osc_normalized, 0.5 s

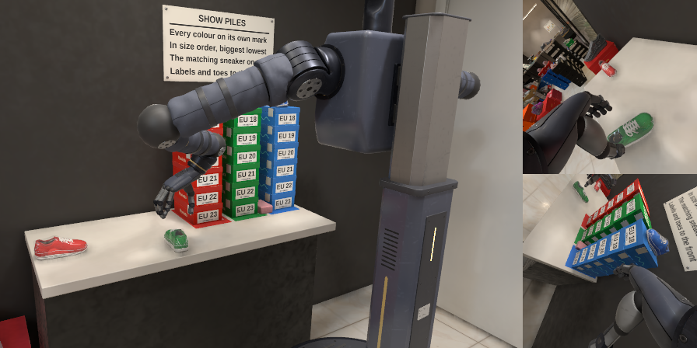R 473 -334 323, 32 -19 -93, 41 91 -5, 96, tips 15 -25 116, 21 118 116, 4 120 117, -12 120 113, -28 115 94. L 421 365 107, 1 0 -100, -23 -97 0, 68, tips 15 -5 125, 21 -88 126, 4 -88 125, -13 -89 122, -26 -87 110. Base. Camera -664 855 508, 78 -57 -23, -58 -81 4

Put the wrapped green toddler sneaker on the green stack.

[0.000, 0.000, 0.000, 0.000, 0.000, 0.000, -0.99, 0.000, 0.000, 0.000, 0.000, 0.000, 0.000, 0.000, 0.000, 0.000, 0.000, 0.000, 0.000, 0.000, 0.000, 0.000, -0.031, -0.001, -0.156, 0.002, 0.004, 0.120, -0.42, 0.000, 0.000, 0.000, 0.000, 0.000, 0.000, 0.000, 0.000, 0.000, 0.000, 0.000, 0.000, 0.000, 0.000, 0.000, 0.000, 0.000, 0.000]
